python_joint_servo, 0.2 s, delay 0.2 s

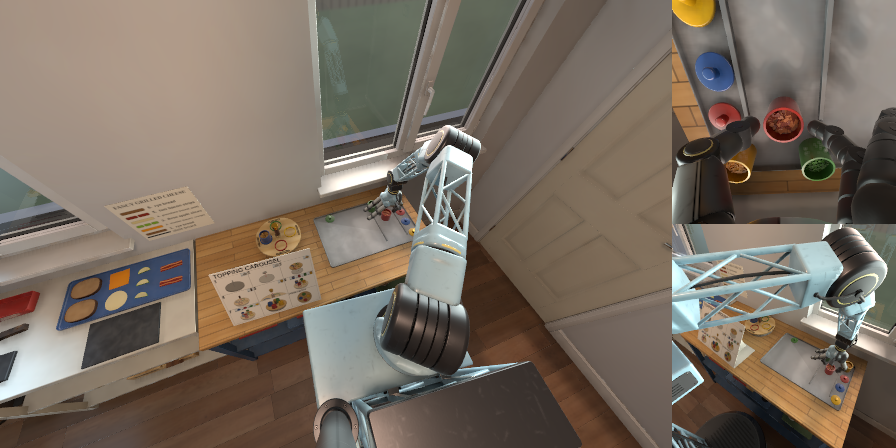R joints 35 80 18 74 -35 32 -91, 750 -304 67, 0 0 -100, 0 100 0, 64, tips 0 -45 176, 30 122 159, 0 43 178, -30 124 157. Torso joints 829. Base. Camera 9 186 1168, 54 -13 -83, -24 -97 0
arm.servo_j([0.610, 1.393, 0.314, 1.287, -0.613, 0.555, -1.586])
arm.gripper.move(0.064)
arm.move_thumb(0.000, -0.045, 0.176)
arm.move_index(0.030, 0.122, 0.159)
arm.move_middle(0.000, 0.043, 0.178)
arm.move_ring(-0.030, 0.124, 0.157)
torso.move(0.829)
base.move(0.000, 0.000, 0.000)

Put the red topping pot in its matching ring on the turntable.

arm.servo_j([0.608, 1.408, 0.311, 1.276, -0.616, 0.546, -1.586])
arm.gripper.move(0.065)
arm.move_thumb(0.000, -0.046, 0.176)
arm.move_index(0.030, 0.125, 0.156)
arm.move_ring(-0.030, 0.124, 0.158)
